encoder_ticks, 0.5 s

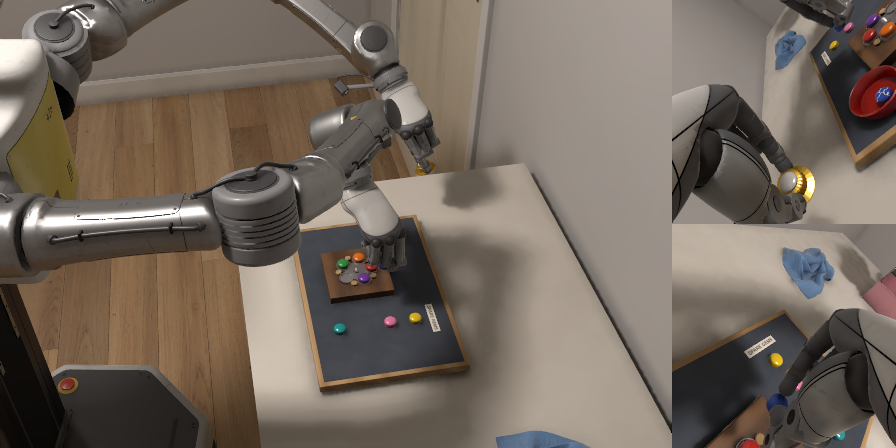R joints 95 23 -88 75 -111 101 -53, 647 -9 79, 2 -1 -100, 53 -85 2, 3, tips 17 37 122, 19 64 124, 7 48 69, -11 45 62. L joints 80 69 -99 87 -22 22 85, 722 224 106, 38 -11 -92, -27 94 -23, 11, tips 15 -30 134, 16 -68 136, 7 -48 68, -11 -46 60. Torso joints 633. Base. Camera 607 -1011 1082, -3 74 -68, 100 2 -2
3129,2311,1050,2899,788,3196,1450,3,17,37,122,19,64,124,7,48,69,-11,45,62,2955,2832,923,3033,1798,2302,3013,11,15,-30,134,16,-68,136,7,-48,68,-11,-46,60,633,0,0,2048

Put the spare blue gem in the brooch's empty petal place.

3128,2337,1020,3100,739,3164,1476,0,19,52,116,22,50,116,7,48,68,-11,46,60,2955,2831,923,3032,1798,2303,3013,0,19,-42,131,18,-56,132,7,-48,69,-11,-45,61,633,0,0,2048
